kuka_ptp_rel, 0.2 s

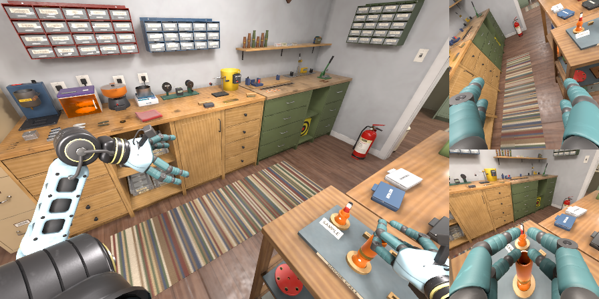R joints 9 33 -20 128 22 -48 106, 545 -117 1044, 85 43 -31, 45 -89 0, 8, tips 19 -12 131, 19 12 131, -19 13 131, -19 -12 131. L joints -24 35 68 140 -96 87 -126, 368 412 1132, 81 -20 -55, -44 -83 -35, 112, tips 19 66 131, 19 -66 131, -19 -66 131, -19 66 131. Torso joints 728. Base. Camera 123 53 1446, 66 49 -57, 59 -81 0

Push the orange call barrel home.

R: PTP_REL {A1 -0.11, A2 -0.03, A3 -0.03, A4 -0.07, A5 -0.08, A6 0.16, A7 -0.04}
R: GRIP(0.0)
R: SET_thumb({thumb_x 0.0, thumb_y 5.6, thumb_z -1.3})
R: SET_index({index_x 0.0, index_y -6.7, index_z -1.5})
R: SET_middle({middle_x 0.0, middle_y -6.5, middle_z -1.5})
R: SET_ring({ring_x 0.0, ring_y 6.0, ring_z -1.5})
